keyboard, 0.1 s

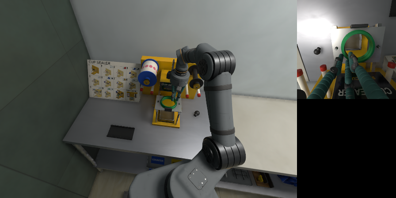R 170 622 582, -1 100 -1, -85 -1 -53, 20. Base. Head -15 47. Camera 802, 0 73 68, 100 0 0

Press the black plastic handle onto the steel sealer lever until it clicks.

> z4
